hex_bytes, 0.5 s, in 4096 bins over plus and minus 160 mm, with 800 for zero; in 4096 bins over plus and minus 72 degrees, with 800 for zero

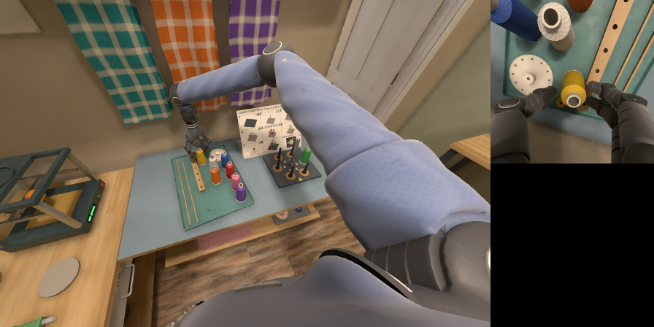R -272 668 717, 0 100 0, -80 0 -60, 52, tips 0 -38 176, 15 37 178, -15 37 178. Base. Camera 763, 0 73 68, 100 0 0

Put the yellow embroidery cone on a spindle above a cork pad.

8068037F9800800800BBD80083E8008007BB8018007BF801800800800
